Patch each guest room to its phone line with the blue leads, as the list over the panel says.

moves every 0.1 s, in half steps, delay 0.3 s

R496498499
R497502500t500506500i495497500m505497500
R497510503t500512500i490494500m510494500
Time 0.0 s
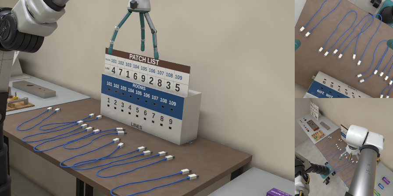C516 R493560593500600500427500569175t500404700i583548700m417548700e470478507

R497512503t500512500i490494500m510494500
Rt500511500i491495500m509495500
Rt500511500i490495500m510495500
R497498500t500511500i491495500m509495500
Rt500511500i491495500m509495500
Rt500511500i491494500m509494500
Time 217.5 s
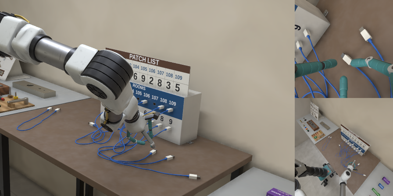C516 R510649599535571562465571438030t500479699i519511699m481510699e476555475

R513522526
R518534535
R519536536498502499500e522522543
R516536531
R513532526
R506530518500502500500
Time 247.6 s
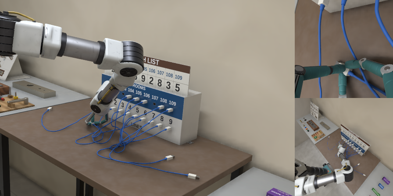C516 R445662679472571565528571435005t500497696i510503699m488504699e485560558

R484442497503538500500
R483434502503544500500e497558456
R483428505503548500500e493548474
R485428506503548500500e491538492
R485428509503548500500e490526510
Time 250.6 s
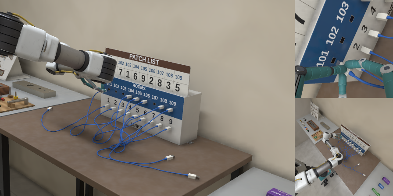C516 R454626702557565549449576459003t500500695i510502699m488504699e461577590

R513496516i473493489m526493490
R511496514t500506498m527492489
Ri473494489m526492490
R507498508t500505499
Rt500504499i474494489m525492490
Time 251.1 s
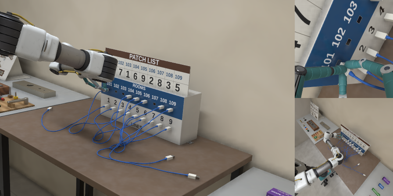C516 R456626705556565551451576458003t500500695i510503699m488504699e462576590

R503498505t500502499i475494490m524493490
Rt500501500i477495491m522494492
Rt500499501i479496492m521494493
hold
Rm520494492
Ri489498497m510497497
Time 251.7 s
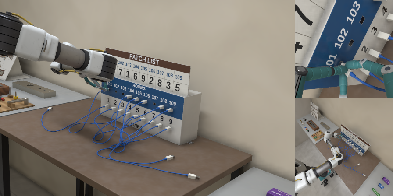C516 R457626706556565551451576458004t500501695i510504699m488506699e461575590

R499500502i499500500m500499500
R496502499t500499500i501500500m499500500
R492502494t500498500i501500500m499500500
R486504489500498497500t500497500i501501500m499501500
R481506482500494497500t500497500i502502500m498502500
R481506479501488496500t500487502i506505500m494505500
R481506479505482494500t500486503m495504500
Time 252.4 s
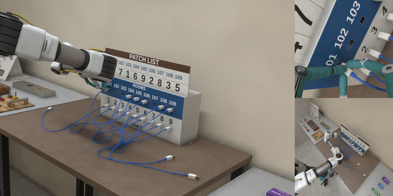C516 R457626706556565551451576458007t500499696i513505700m486506700e461575590

R485506483505482494500t500487503i503503500m498502500
Ri500501500
Rm501499500
Rt500499500
Rt500499500
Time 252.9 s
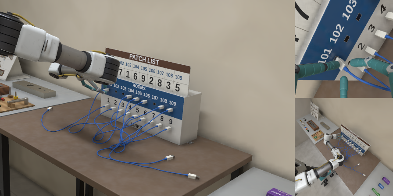C516 R454627703554562557457578455027t500483699i518510700m481511700e465577586

hold
Rt500504500i494497501m506497501
Rt500505500
Ri494497500m506497500
Ri492495499m508495499
Rm507496499
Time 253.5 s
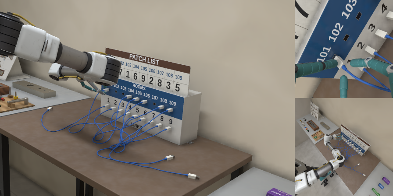C516 R453628702553561559458579455026t500481699i517510700m483510700e465577585

hold
Ri495498499m504498499
Ri493497498m506497498
Ri491496497m508496498
Ri489495496m510495497
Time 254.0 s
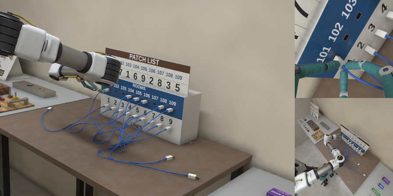C516 R453628702553561558458579455010t500485699i508504700m492504700e465577585

Rm511496497
Ri488496496m512497496
hold
hold
R503496505501500498500
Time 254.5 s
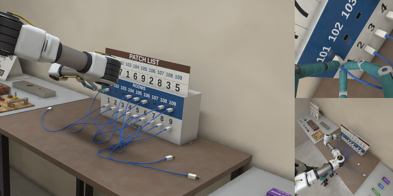C516 R453628702553562558458579455008t500485699i507503700m493503700e465577585

R508494509503500497500
R513492513505502494500
R519490515506502492500
R522492518509502492500i498499499m502499499
R525492520510502490500i497496499m504496498
Ri497495498m505493497
hold
Rm503492498
